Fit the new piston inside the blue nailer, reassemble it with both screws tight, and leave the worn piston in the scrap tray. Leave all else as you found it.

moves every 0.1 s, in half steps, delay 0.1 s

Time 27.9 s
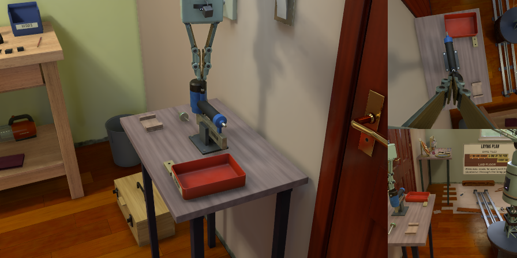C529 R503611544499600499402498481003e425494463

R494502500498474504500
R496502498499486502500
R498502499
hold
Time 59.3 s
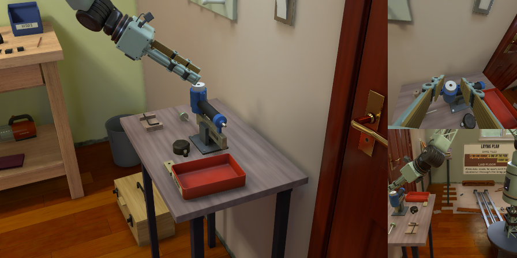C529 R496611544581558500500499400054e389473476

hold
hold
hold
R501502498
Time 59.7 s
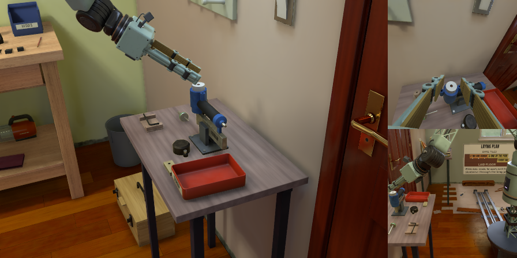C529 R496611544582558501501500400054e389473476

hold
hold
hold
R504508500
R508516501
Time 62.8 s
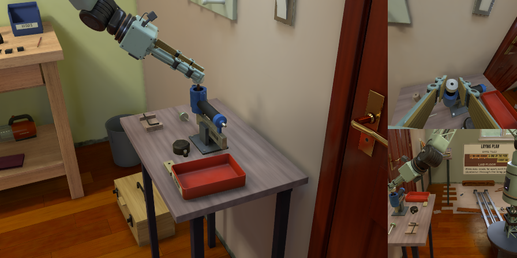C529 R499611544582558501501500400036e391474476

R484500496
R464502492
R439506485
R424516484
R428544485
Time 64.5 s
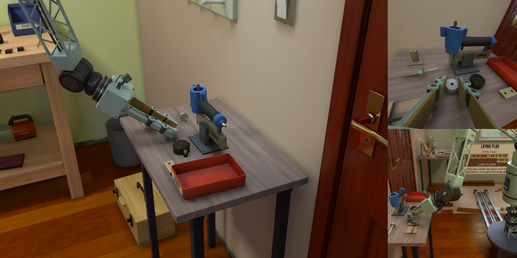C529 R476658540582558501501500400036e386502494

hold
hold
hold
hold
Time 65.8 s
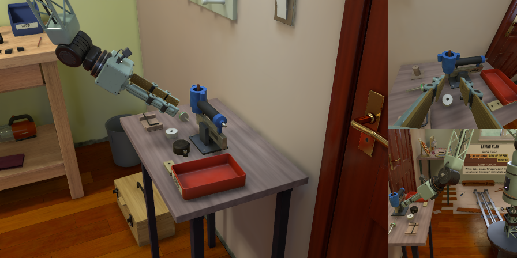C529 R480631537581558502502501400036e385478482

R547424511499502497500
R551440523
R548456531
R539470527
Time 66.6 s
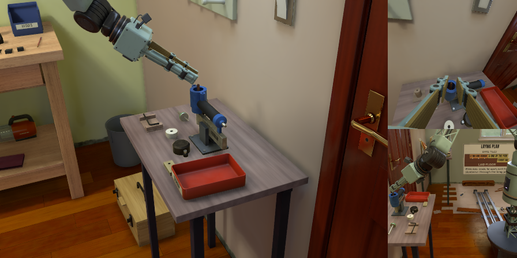C529 R495612544581558500500500400026e388473477

hold
R504508500
R511516500
R517526501
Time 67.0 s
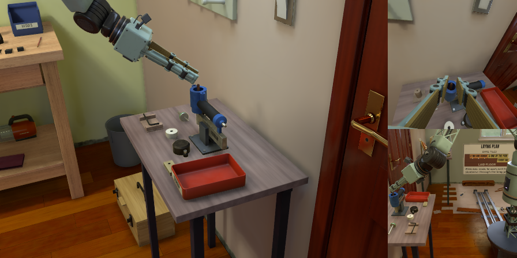C529 R495613544582558501501500400026e389474477

R519528501
R517522501
R511512500
R504504500
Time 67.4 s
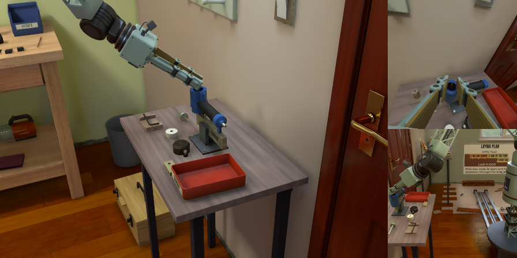C529 R499618544582558500500500400026e392478478

hold
hold
R501500498500500500474
hold
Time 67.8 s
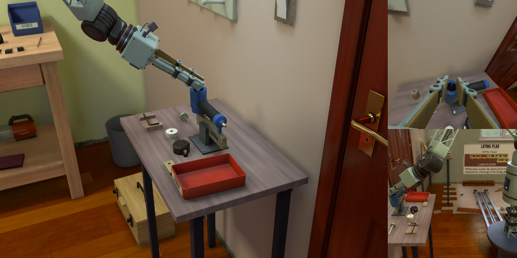C529 R499619544582558501501500400026e392479478

hold
hold
hold
hold
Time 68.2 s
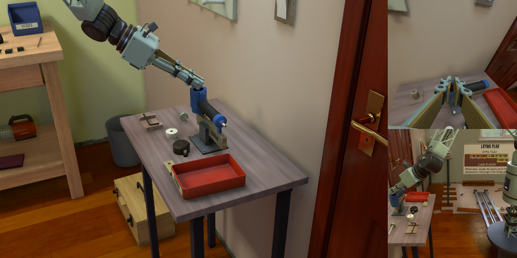C529 R499619544582558501501500400007e392479478

hold
R500496500
R500490500
R500478500
R500468500
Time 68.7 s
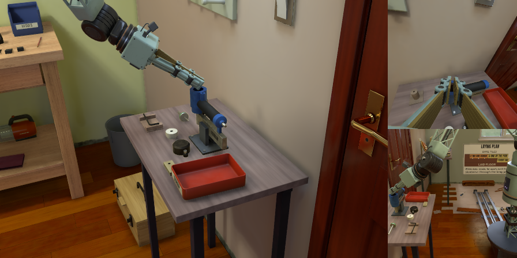C529 R499618544582558501501500400007e392478478

R500462500
R499458502
R497448501
R498444499
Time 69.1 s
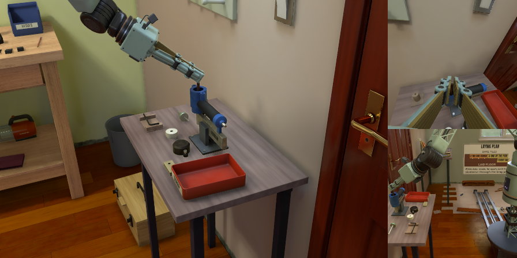C529 R499610544582558501501500400007e390472475

R498436499
R498434499
R500436500
R502438501
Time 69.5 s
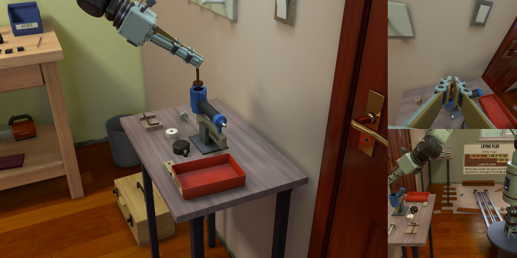C529 R499597544582558501501500400007e387464470

R502452501
R498466499
R500484500
hold
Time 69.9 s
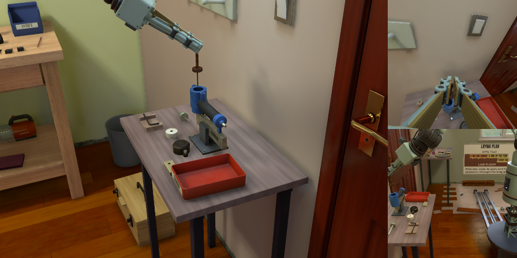C529 R499588544582558501501500400007e386460467

hold
hold
R499502491505504498500
R496502479510512498500
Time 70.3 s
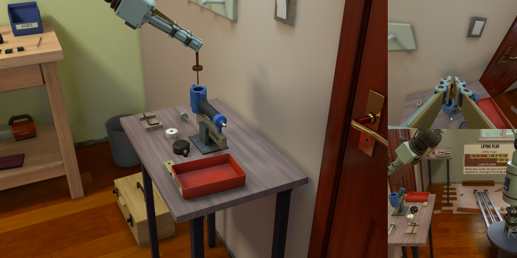C529 R499588543582557500500500400007e386460467

R493504460519522497500
R489506443526530496500
R486508434531536493500
R486510429532540496500
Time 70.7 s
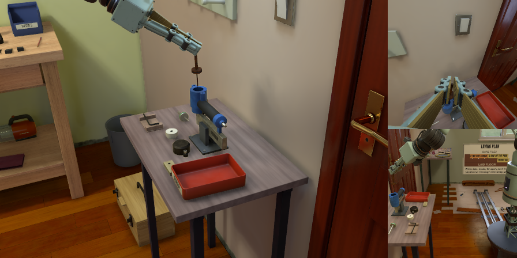C529 R497588534583555496485517403007e385457466

R486510429532542496500
R488508430532542496500
R488510430530542495500
R489514428532542496500
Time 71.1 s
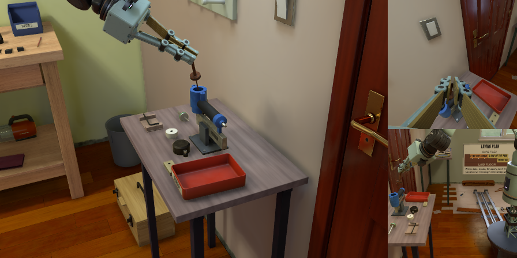C529 R494590520583554487460541418007e385455464

R494520432532540496500
R495526435532540496500
R498534436532540496500
R498538436532542496500
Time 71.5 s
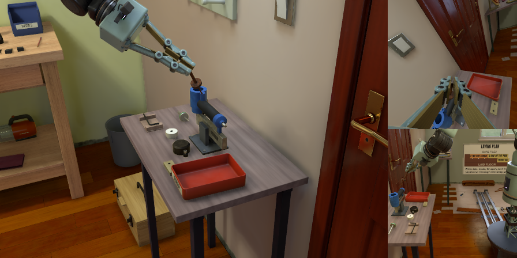C529 R493595506580555477443560444007e387455463

R500538437532540496500
R499538439532540496500
R499536439533540494500
R499538439535540495500
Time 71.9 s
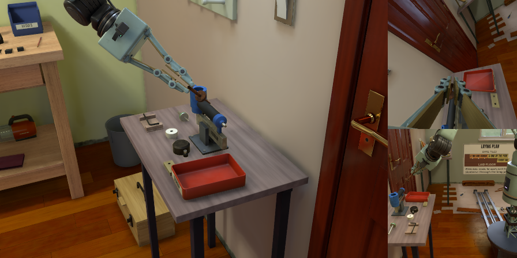C529 R492603492575559469434572479007e392457461

R500538437534538497500
R500536437534538497500
R499536439534538497500
R499538439532538496500
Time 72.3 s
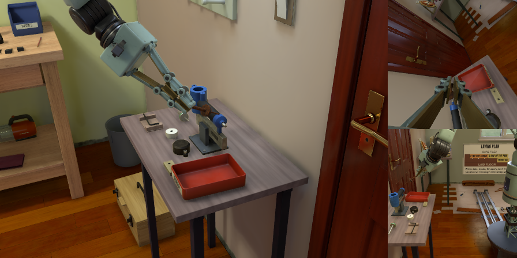C529 R492611479568564464437576516007e397457458

R501548446531536498500
R501558455529534497500
R504580474525528497500
R506596490520524498500
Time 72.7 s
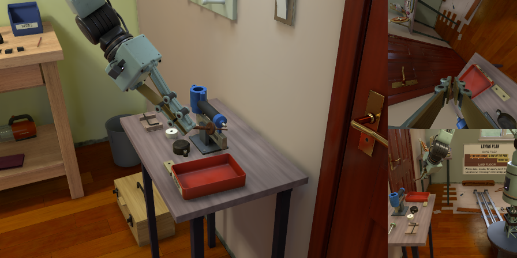C529 R492622469561570463448571548007e405461456

R507606499516520498500
R506604502514514497500
R505590504514510497500
R502576501512506498500
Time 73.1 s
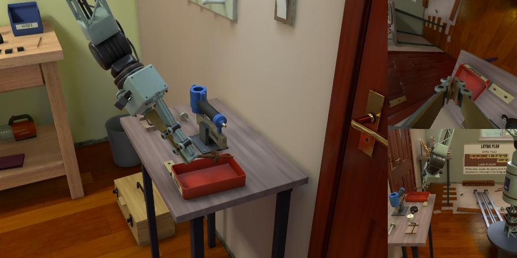C529 R494644468557573462457566562007e413477462

R500556500508502501500
R500540500
R500520500502502501500
R500510500502502501513
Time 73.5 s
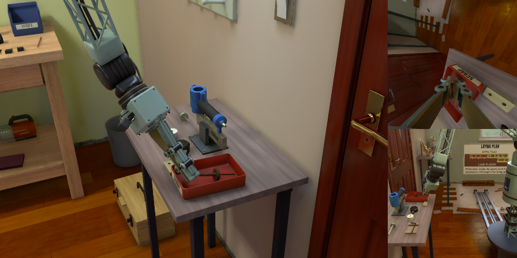C529 R494655468556574464459563566007e416484464

R500504500500500500500
hold
hold
hold
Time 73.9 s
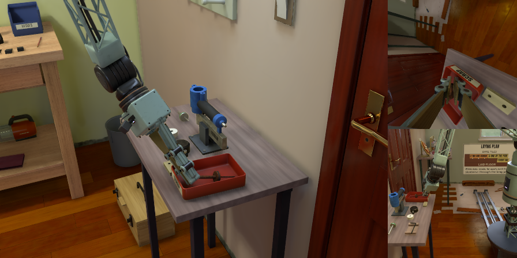C529 R494655468556574463459563566007e416484465

hold
hold
hold
hold
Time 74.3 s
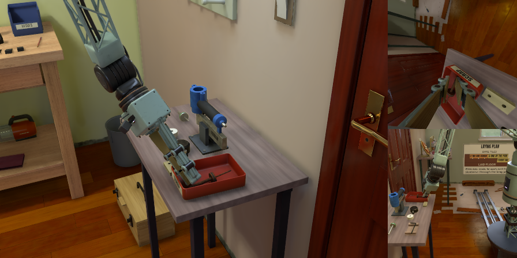C529 R494655468556574464459563566020e416484465

hold
R495488502500500500504
R491472505502502501500
R488446514504506500500
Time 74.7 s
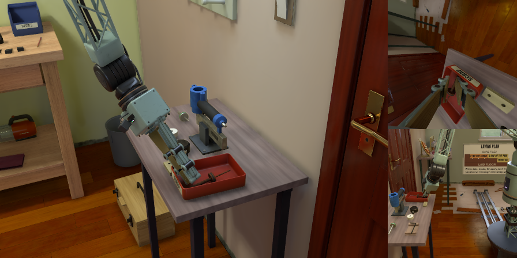C529 R493653469556574464460563566024e415482464

R489428526508514501500
R489414541516526502500
R496406552523538503500
R499404560525546502500
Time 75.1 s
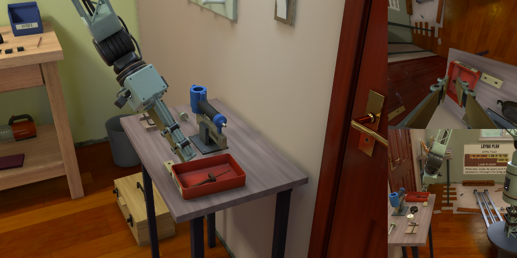C529 R491636476550578463472555579024e409469460

R499406565527548503500
R498416573529548503500
R497432581530548502500
R494460597530548502500
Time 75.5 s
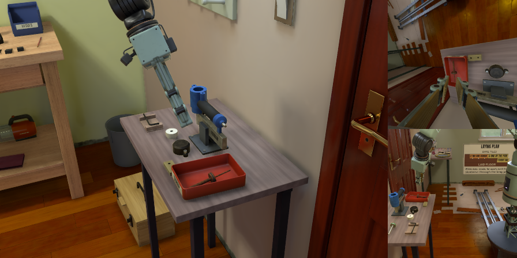C529 R491618491536586465502537593024e406463456

R489484608530548502500
R487498614532548502500
R486500618532546502500
R487502618532546500500
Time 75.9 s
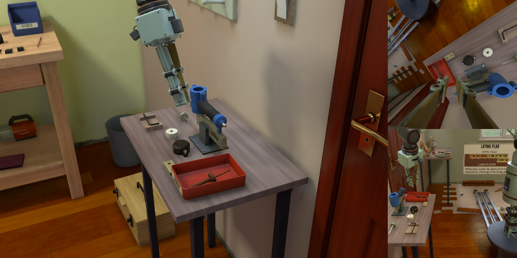C529 R488615514524593473534518592024e407470462

R487502620532546500500
R487502618534548501500
R487502618534546501500
R487506618534546501500
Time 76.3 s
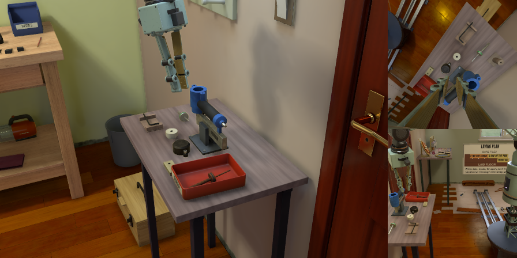C529 R486615539517598486564500577024e408479468

R486510616532544500500
R487528605530540500500
R487552594526534500500
R488576580522526500500
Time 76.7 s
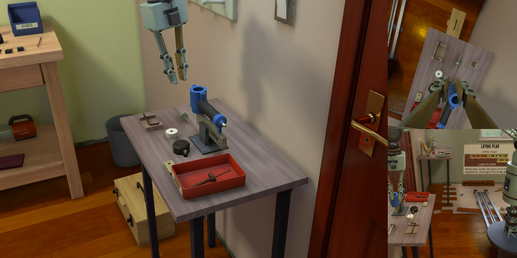C529 R483621560514599499584489553024e408489475

R489592569520520500500
R492596555516516498500
R494590545513514499500
R500582532511510500500
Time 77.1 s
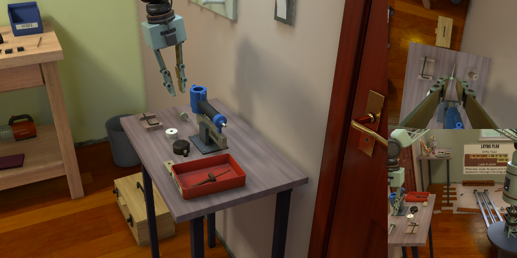C529 R481639572514599505590485540024e409503481

R502570516509506499500
R503550508507504499500
R503532503
R501514503
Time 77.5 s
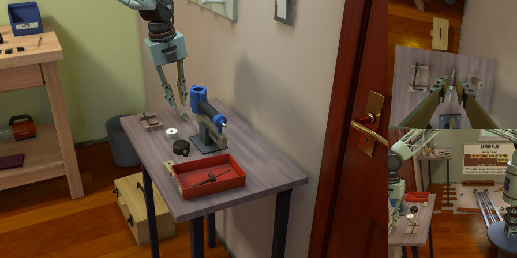C529 R482650575515599508592484537024e410510483

R502506501503500499500
R500500500
hold
hold
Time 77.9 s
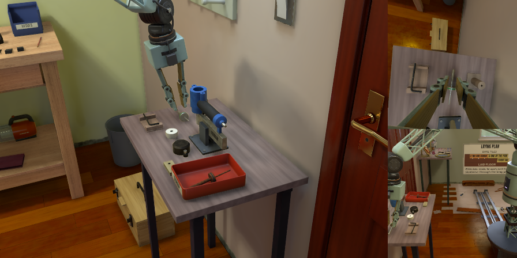C529 R482651575515598509592483536024e410510483

hold
R502512501
R503524503
R507536505
R507538505498502499500
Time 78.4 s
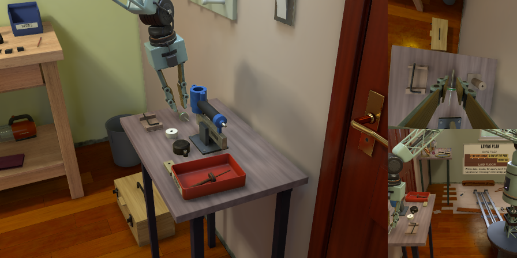C529 R482654575515599509592483536024e411514484

R506530502
R502520501
R502506501
hold
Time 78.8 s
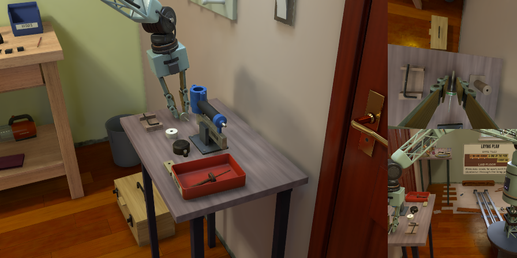C529 R483659576515599508592483536024e411518485

hold
R500500500500500500476
hold
hold
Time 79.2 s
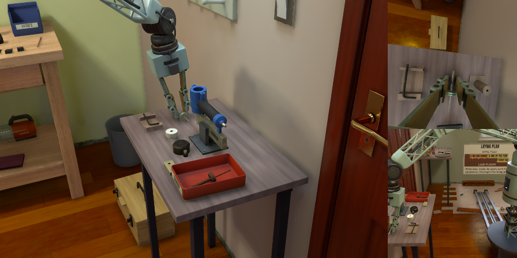C529 R483660576515599508592483536018e411518485

hold
hold
hold
R500496500
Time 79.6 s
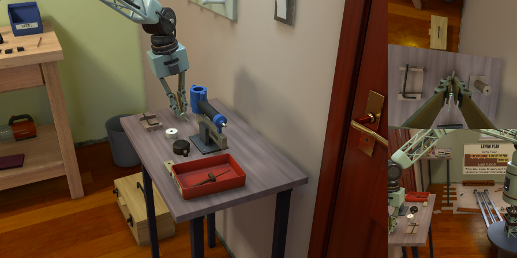C529 R483660576515599508592483536007e411518485

R498488499
R496474498
R493458497
R491452496
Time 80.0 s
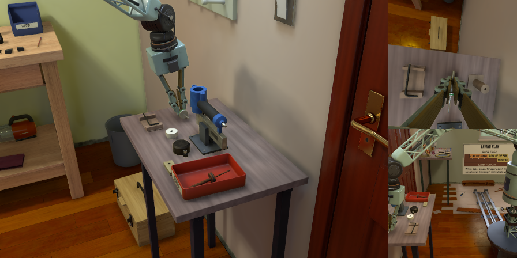C529 R483655575515598508592483536007e411514484

R493456497
R494472498
hold
R500498500
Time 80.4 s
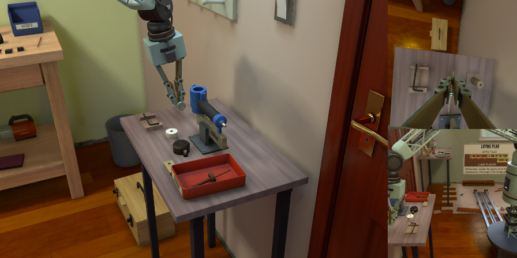C529 R481648575515599508592483536007e409509483

hold
hold
R500494500499494497500
R501492498493488495500
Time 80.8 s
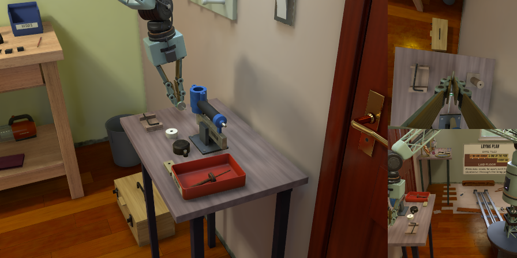C529 R482648575515598508591483537007e409509483

R502484496489476491500
R502482494483466489500
R502476494478460484500
R504476495476458484500
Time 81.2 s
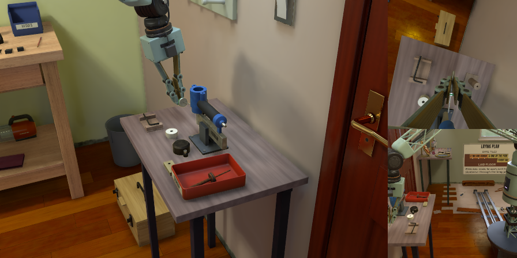C529 R482644574522598502579481559007e406507485

R502476494474458485500
R502476494474458485500
R502476494474458485500
R502476494473458487500
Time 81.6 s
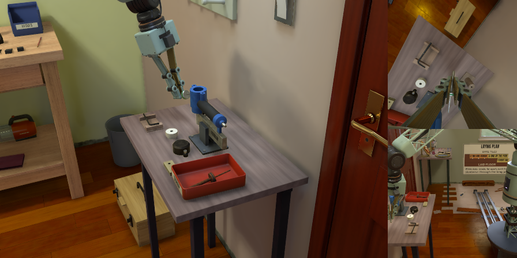C529 R483639573532595493555487583007e401507488

R502476494470460488500
R504476495469460485500
R503476493469460485500
R500474494469462487500
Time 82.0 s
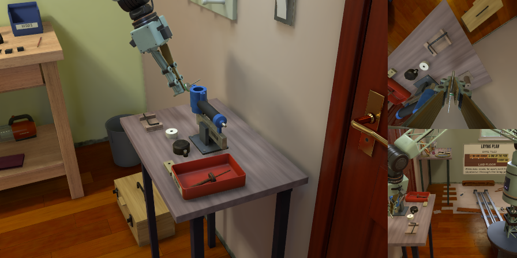C529 R483634572543589486527502596007e396506491

R502474494466462488500
R504476495464464487500
R503476493464464487500
R502476494464466487500
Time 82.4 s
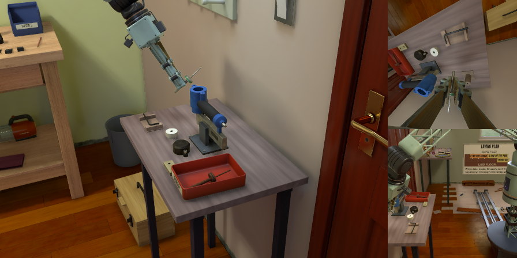C529 R484628570554581479500525597007e390507494

R502476494464466487500
R502476494462468488500
R502474494462468488500
R502474494462468488500
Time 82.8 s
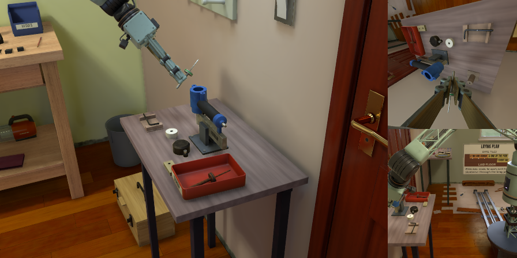C529 R485623569566571474480550584007e385508497

R503474493459470489500
R503476493459472489500
R505480489457474489500
R506478485457474489500
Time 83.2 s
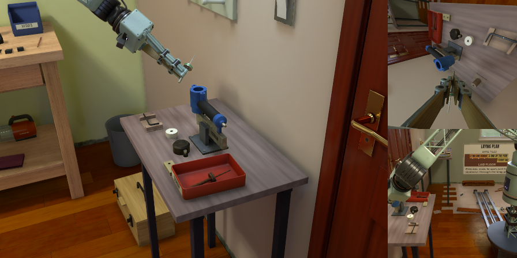C529 R485618567576558470468573560007e381509499

R506478485456474490500
R506480485456478492500
R505480487454478492500
R508480486454480490500
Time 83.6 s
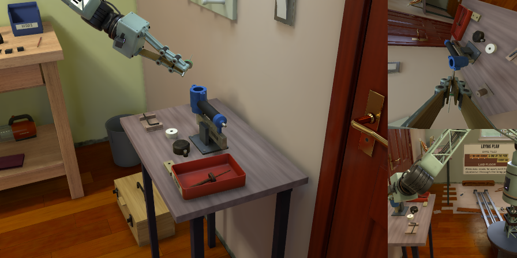C529 R487614564584544469464589527007e379510500

R506480485454480490500
R506480485454480492500
R506480485452482491500
R507480483452484491500
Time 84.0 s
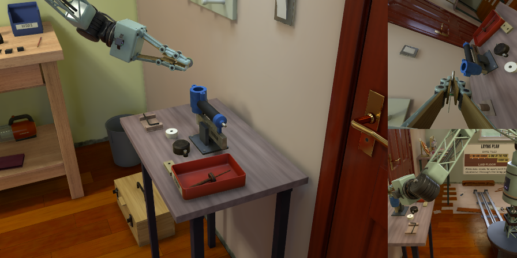C529 R488609561591528470468594490007e378511501

R509482484452484491500
R506480485454486490500
R506480485454486492500
R506480485452488491500
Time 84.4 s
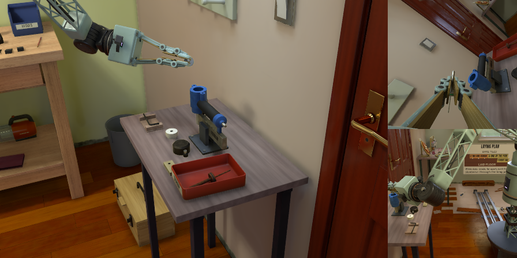C529 R490605558596513474476586455007e378511501

R509480484450488490500
R508480486451488488500
R506480485453490489500
R506480485453490489500
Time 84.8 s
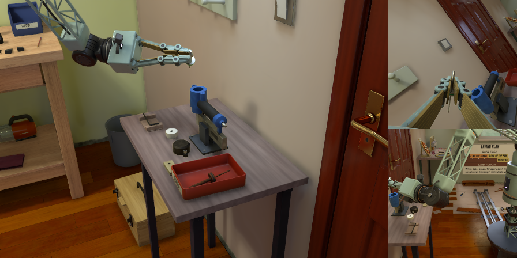C529 R491600555598499481487565425007e379511500

R508484482450492490500
R511490479450492490500
R513500473452494491500
R515508469453494489500
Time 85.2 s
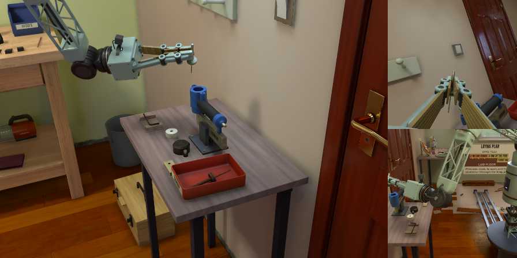C529 R493598550599488491495535406007e383511498

R513510469453494489500
R512512470456496490500
R510508476468498493500
R508506486480498496500
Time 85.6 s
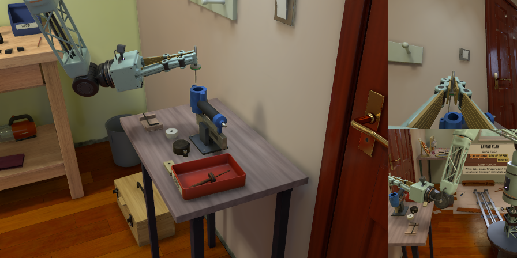C529 R496601544598480500501505400007e389512496

R502502494490500498500
hold
hold
R500500500
